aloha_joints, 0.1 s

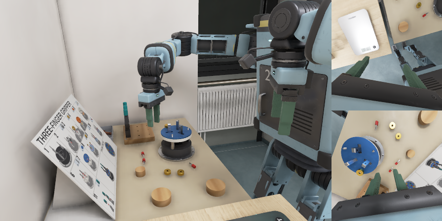R joints 102 35 -105 89 -85 78 100, 494 -198 161, -1 0 -100, 73 69 -1, 36. L joints 98 50 -74 134 -78 101 -129, 291 194 282, 0 0 -100, -57 -82 0, 94. Torso joints 520. Base. Camera 663 553 473, -26 -91 -33, -96 29 -4
[1.706, 0.879, -1.295, 2.344, -1.360, 1.771, -2.258, 0.86, 1.784, 0.612, -1.839, 1.557, -1.484, 1.367, 1.740, 0.33, 0.520, 0.000, 0.000, 0.000]

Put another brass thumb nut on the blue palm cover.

[1.706, 0.879, -1.295, 2.344, -1.360, 1.771, -2.258, 0.86, 1.738, 0.521, -1.821, 1.511, -1.510, 1.346, 1.388, 0.33, 0.520, 0.000, 0.000, 0.000]
